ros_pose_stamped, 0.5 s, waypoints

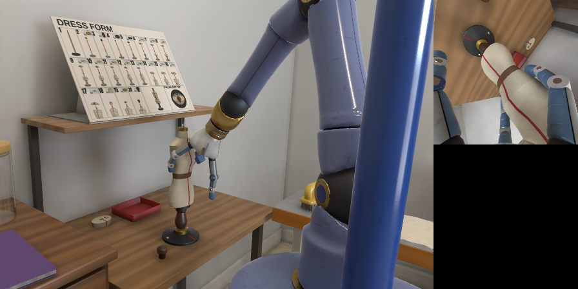R 567 -14 209, 57 17 -80, 77 23 59, 115, tips 0 -103 134, 41 22 148, -41 21 149. Base. Camera -236 502 492, 78 -59 -21, -60 -80 4
pose: {position: {x: 0.5666, y: -0.0138, z: 0.2085}, orientation: {x: 0.567, y: 0.762, z: 0.251, w: 0.187}}
gripper: {position: 0.1146}
thumb: {thumb_x: 0.0000, thumb_y: -0.1032, thumb_z: 0.1345}
index: {index_x: 0.0414, index_y: 0.0216, index_z: 0.1482}
middle: {middle_x: -0.0408, middle_y: 0.0212, middle_z: 0.1487}
base: {forward: 0.0000, left: 0.0000, turn_left: 0.000}

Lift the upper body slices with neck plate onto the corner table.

pose: {position: {x: 0.5702, y: -0.0126, z: 0.2407}, orientation: {x: 0.565, y: 0.757, z: 0.264, w: 0.196}}
gripper: {position: 0.0980}
thumb: {thumb_x: 0.0000, thumb_y: -0.1034, thumb_z: 0.1344}
index: {index_x: 0.0220, index_y: 0.0127, index_z: 0.1449}
middle: {middle_x: -0.0231, middle_y: 0.0147, middle_z: 0.1464}
base: {forward: 0.0000, left: 0.0001, turn_left: 0.000}
